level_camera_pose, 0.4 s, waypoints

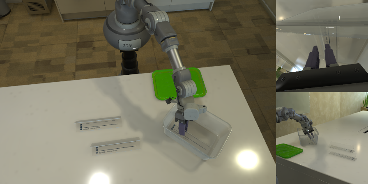R 212 935 378, 4 86 -50, 55 40 73, 20. Camera 993, 0 84 54, 100 0 0
R553734345504586450555540573020

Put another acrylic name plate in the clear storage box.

R554720346504586450556540573020
